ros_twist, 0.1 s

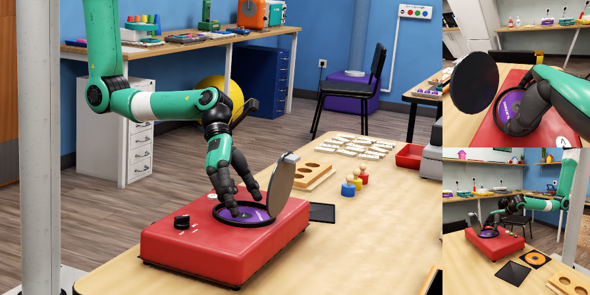R 638 -198 114, 58 0 -81, -1 -100 -1, 68, tips 21 -3 153, 21 116 155, 9 54 93. Camera 1215 -1503 626, -43 86 -26, 89 46 6

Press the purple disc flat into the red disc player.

twist: {linear: {x: 0.000, y: -0.001, z: 0.087}, angular: {x: 0.00, y: 0.00, z: 0.00}}
gripper: {position: 0.070}
thumb: {thumb_x: -0.003, thumb_y: 0.027, thumb_z: -0.006}
index: {index_x: 0.000, index_y: 0.000, index_z: 0.000}
middle: {middle_x: 0.000, middle_y: 0.000, middle_z: 0.000}
